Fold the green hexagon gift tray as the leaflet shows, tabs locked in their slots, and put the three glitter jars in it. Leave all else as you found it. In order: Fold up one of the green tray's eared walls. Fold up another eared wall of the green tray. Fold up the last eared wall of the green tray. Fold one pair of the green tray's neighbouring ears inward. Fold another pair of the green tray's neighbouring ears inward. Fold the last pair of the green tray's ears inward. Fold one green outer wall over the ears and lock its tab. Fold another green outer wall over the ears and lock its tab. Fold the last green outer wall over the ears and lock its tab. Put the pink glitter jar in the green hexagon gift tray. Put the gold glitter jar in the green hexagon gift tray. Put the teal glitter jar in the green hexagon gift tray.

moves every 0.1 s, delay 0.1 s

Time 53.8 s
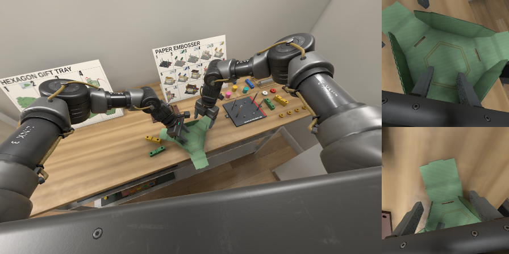C558 R518665356489598486576500436088e569561338 L497668337549586491482500402044e417576314

R499512499 L500507500
R500505501
hold
R501501501500500500460
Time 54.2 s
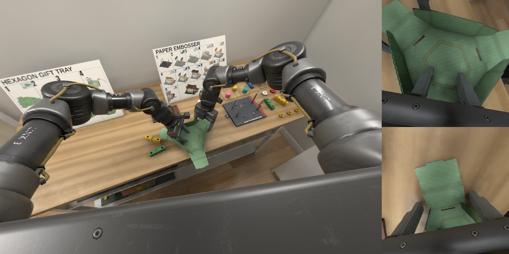C558 R517668356489598487576500435088e568564338 L497668338550586491482500402044e417577315

R500500501500500500460
R500500501500500500460
R500500501500500500460
R500501501500500500462
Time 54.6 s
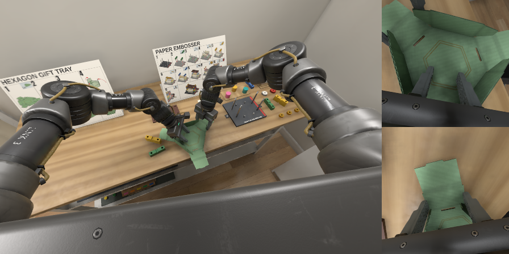C558 R518668356489598487576500435051e568564338 L497668338550586491482500402044e417577315

hold
R500500501
hold
R499500499500500500494
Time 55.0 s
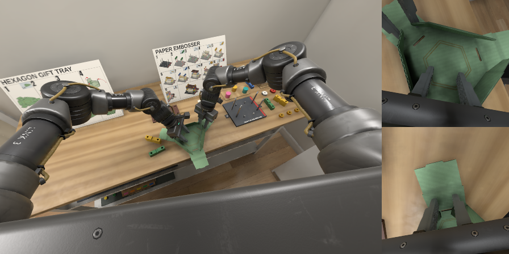C558 R518668356489599487576500435028e568564338 L497668338550586491482500402044e417577315

R495500495
R491500490499500500496
R486500485
R485500484
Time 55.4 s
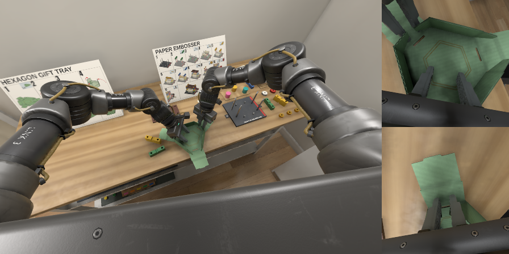C558 R515668353489599487576500435018e567564338 L497668338550586491482500402044e417577315

R495500496
R508500511
R516500519
R515498518
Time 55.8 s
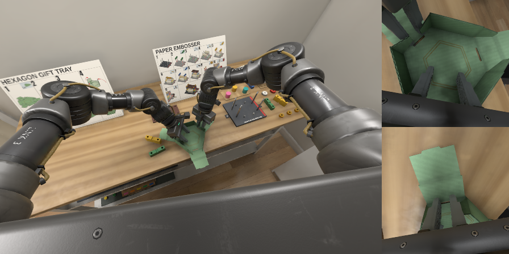C558 R517668355489598487576500436018e568564338 L497668338550586491482500402044e417577315

R510489513
R507479509
R504472506e508475501
R502472503
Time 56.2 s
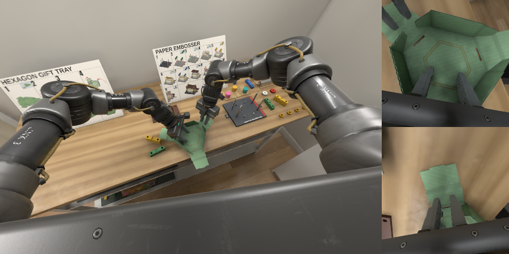C558 R520661358489598487576500435018e570558339 L497668338550586491482500402044e417577315

R501481502
R501494501500500500500
hold
hold
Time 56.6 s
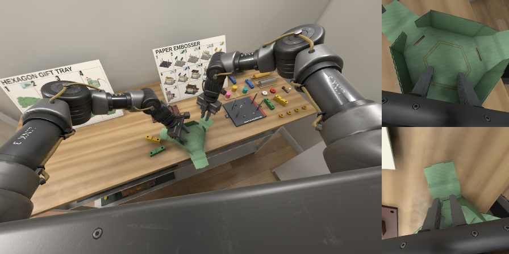C558 R520656359489599487576500435018e572554339 L497668338550586491482500402044e417577315

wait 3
R500501502
hold
R500501502
hold
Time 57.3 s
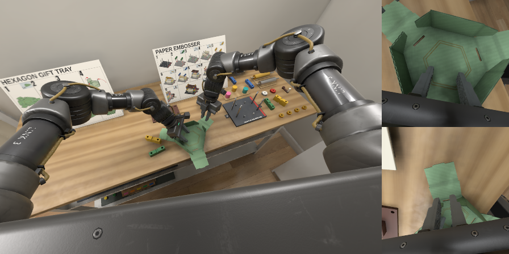C558 R520656359489599487576500436018e571555339 L497668338550586491482500402044e417577315

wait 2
R509499490503493501540
R517498479505486501540
R520497472507482501540
R517497470507482500540
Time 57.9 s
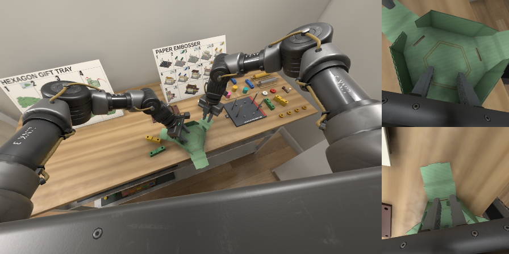C558 R524655353489599490584504446030e580552338 L498668338550586491482500402044e417577315

R512498468507482500540
R507498468506482500536
R502499468506482500500
R498500467506482499500e493496502
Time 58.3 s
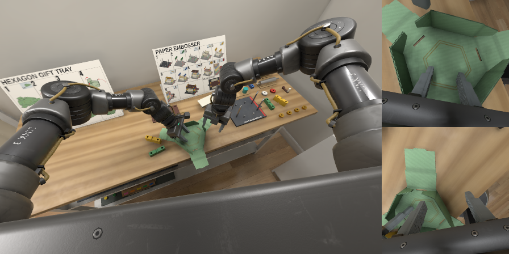C558 R529654340491600498595508470087e585550338 L497668338550586491482500402044e417577315

R494501467506482498500
R490501469506482498500
R485501472506482498500
R482502473506482498500
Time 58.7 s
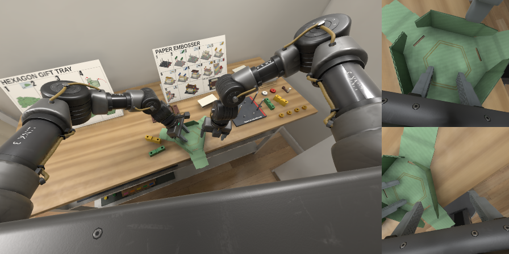C558 R526654327492600505600508496088e577549339 L497668338550586491482500402044e417576315

R478503476506482498500
R476504479506483497500
R473504483506483497500
R473507487506483497500e450505495
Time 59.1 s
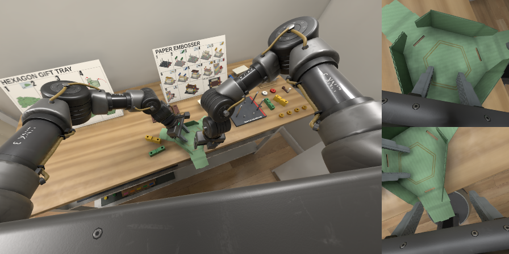C558 R517655317494599512598504521088e558552339 L497668338550586491482500402044e417576315

R481519495504489498500e468516495
R492532501e489527497
R500532504
R501524503e507525498
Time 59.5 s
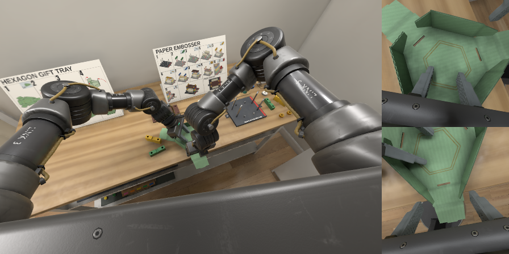C558 R510664314494598516594500534088e551560338 L498668338550586491482500402044e417576315

R501512501e507516499
R500505501
hold
R500500501500500500460
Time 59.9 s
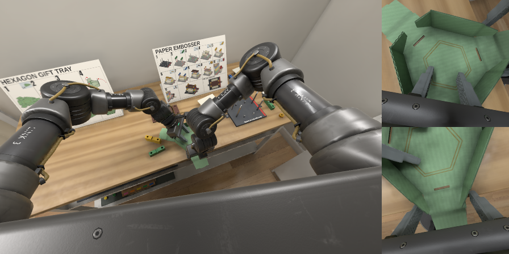C558 R510668315494598516594500534088e552564337 L497668338550586491482500402044e417576315

R500500500500500500460
R500500501500500500460
R500501501500500500460
R500501501500500500460
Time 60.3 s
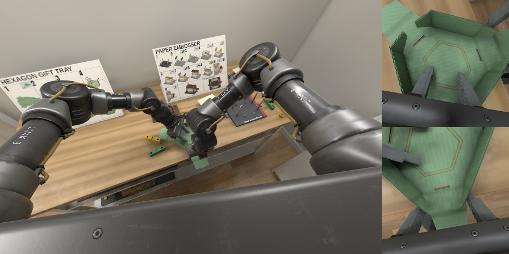C558 R510668315494598517594500534061e552564337 L497668338550586491482500402044e417576315

hold
R500500501500500500479
hold
hold
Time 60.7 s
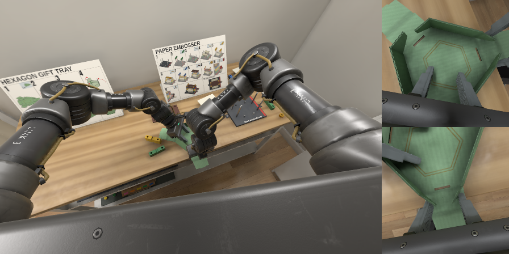C558 R510668315494598517594500534043e552565337 L497668338550586491482500402044e417576315

hold
R499499503500500500494
R498499508
R495500515500500500496
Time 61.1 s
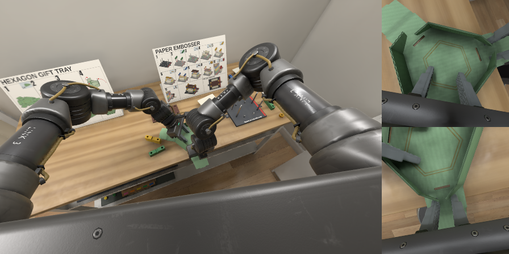C558 R510668315495598516594500534022e552564337 L497668338550586491482500402044e417576315

R493500521
R493500522
R498500507500500501500
R504500490 L500507499500500501500
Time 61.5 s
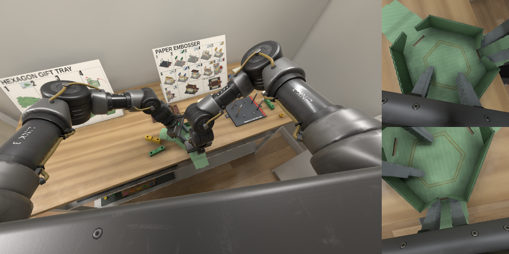C558 R508668321495599516594500534018e553563338 L497668338550586491483500402044e417576315

R508500479
R508497479
R506488485
R503479491
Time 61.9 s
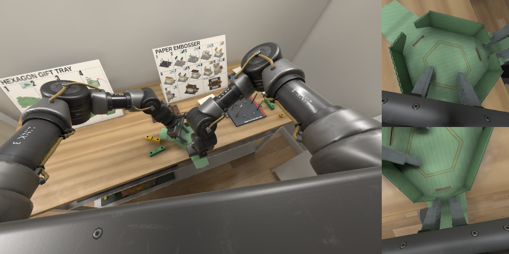C558 R511667313494598516594500534018e552564337 L497668338550586492483500402044e417576315

R502473496e492473501
R501473497e493474500
R501482499e497482501
Re499495499
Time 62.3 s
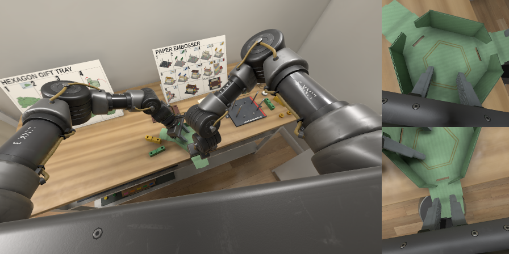C558 R511657311494598517594500534018e550555338 L497668338550586492483500402044e417577315

hold
hold
R501499498499508501496
R502498495497515502500
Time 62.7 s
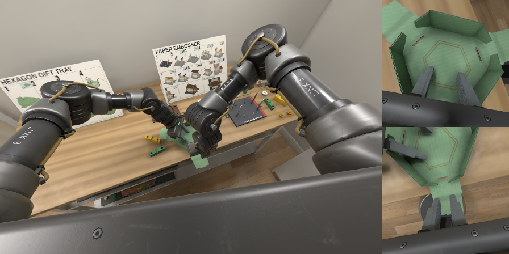C558 R511656311494598516594500533018e550554338 L497668338550586491483500402044e417576315

R503498493497519502500
R504498494497520502496
R503498493497520502500
R503498493496520502497
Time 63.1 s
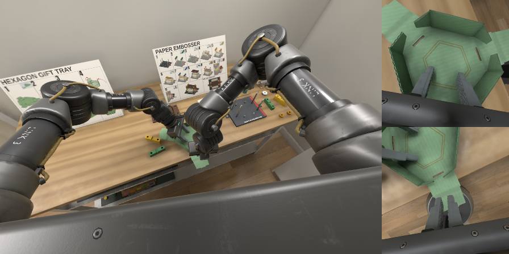C558 R513655308495599514600504506010e551554338 L497668338550586492483500402044e417576315

R503499493496520501500
R503499494497519501497
R503499493497519501500
R503499493497519501500e498499499
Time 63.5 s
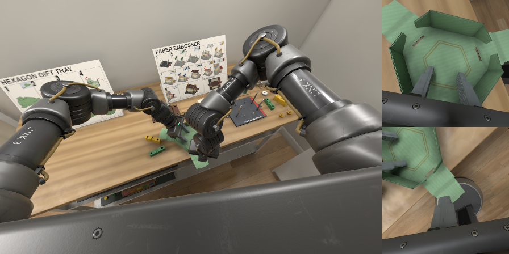C558 R514654305496599511597506478000e551555338 L497668338550586492483500402044e417576315

R503500493497520501500e498497501
R503501493497520501500e498500499
R504501493497520501500
R503501493498519501500
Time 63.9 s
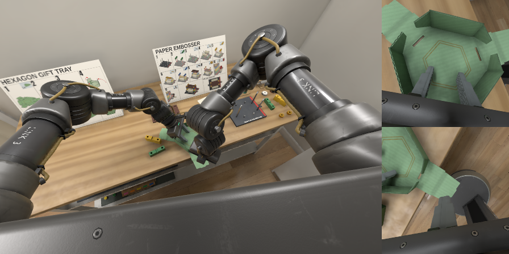C558 R515654302497600507587506451000e550555338 L497668338550586492483500402044e417576315

R503501493498519500500
R503502493497519500500
R503502493497520500500
R504503494497520500500
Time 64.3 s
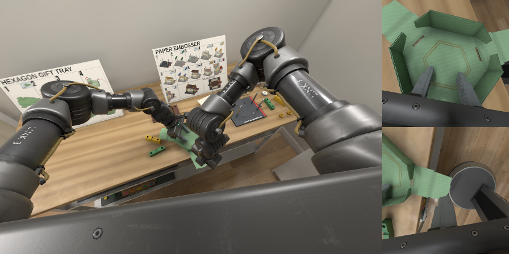C558 R516655299498600505570504429000e550556338 L497668338550586492483500402044e417576315

R504503494498520500500
R503503493498520500500
R503503493498519500500
R503506494497518499500
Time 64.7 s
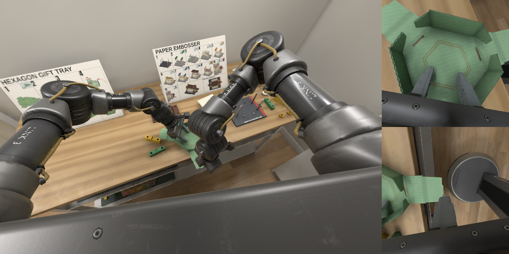C558 R518656296499600502547502412000e550559338 L497668338550586492483500402044e417576315

R502521497498512499500
R500537501e504531496
R500535502
R500524503
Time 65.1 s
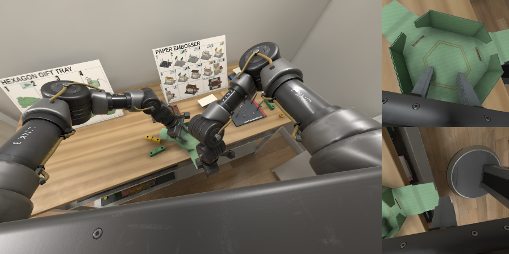C558 R518666294501600500534500406000e552569336 L497668338550586492483500402044e417576315

R499512503
R499506504
R498502505
R498501506
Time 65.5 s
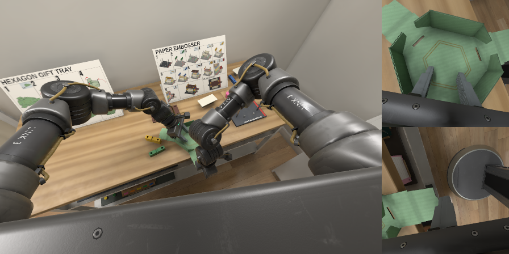C558 R518670296500600500535500406000e553571336 L497668338550586492483500402044e417576315

R498497506
R498494506
R497489508
R496485510502500501500
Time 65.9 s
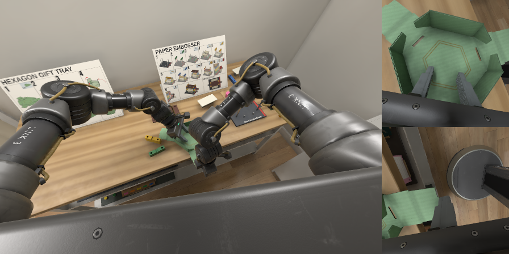C558 R517669297501600499535499406000e553569337 L497668338549587492483501402044e417576315

R495484512507500503500
R495486514511500505500
R494490516514501506500
R494494517514501505500
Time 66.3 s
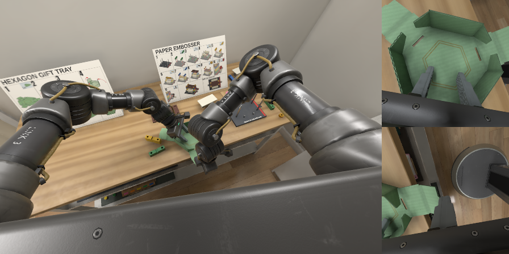C558 R516663300497600508535509407000e550564337 L497668338549587492483501402044e417576315

R494504517510500503500
R496512513
R498513508
R500506504
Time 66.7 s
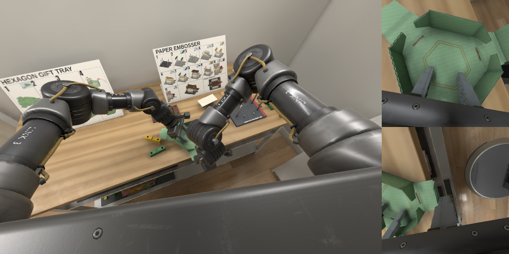C558 R514665305493598519534521408000e549567336 L498668338550586492483500402044e417576315

R498493506502500501500
R496484511504500502500e494482502
R494482516505500502500
R493485519504500502514
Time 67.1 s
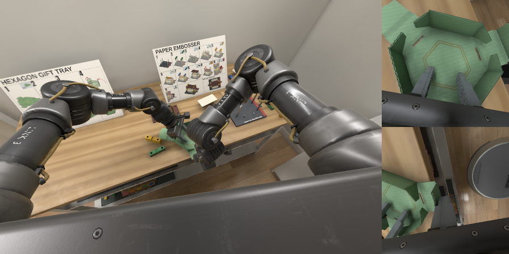C558 R513661308492597523534524409000e547562337 L497668338549587492483500402044e417576315

R493490518504500502500
R494495516505500502530
R496501512
R497504509
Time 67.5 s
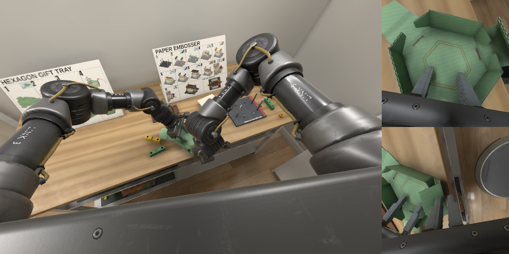C558 R511657314489595529533531411025e548559337 L497668338549587492483500402044e417576315

R498504505
hold
hold
hold
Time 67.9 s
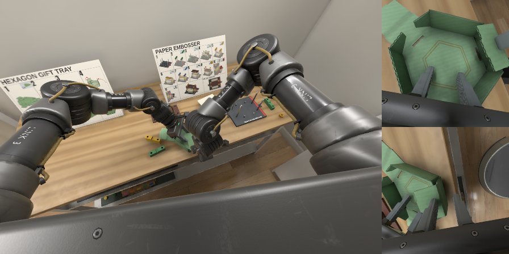C558 R510658316489595530533531411030e548559337 L497668338549587492483500402044e417576315

R499503507497498504514
R497504515496497508511
R496505520496497510500
R497506520495497510500
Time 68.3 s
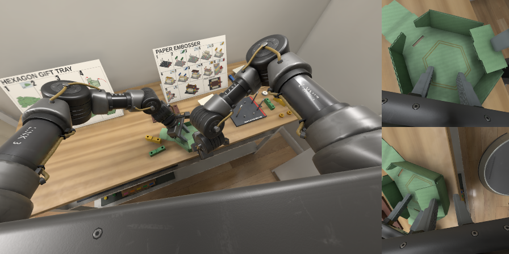C558 R509658319482595526533531411038e564562339 L497668338550586492483501402044e417576315

R498506514493496510500
R499506508490496510497
R501507502486496510500
R502507500484497510496e540507491
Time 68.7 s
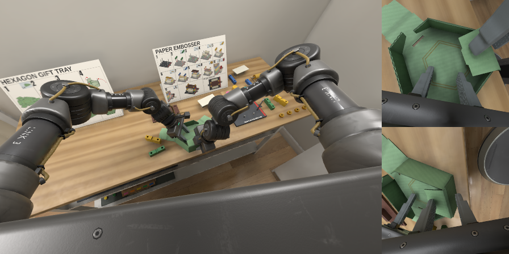C558 R508661323468594515534526410038e584566336 L497668338550586492483500402044e417576315

R503507499483497510500
R503506498484498508496
R502505498485499505500
R501504498487500502496
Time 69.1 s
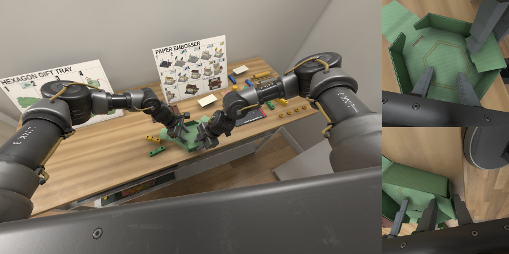C558 R509663323457590493535509407031e593569333 L497668338549587492483500402044e417576315

R501505497491500501500
R501505497496500500496
R501504497
R501503497500500500496
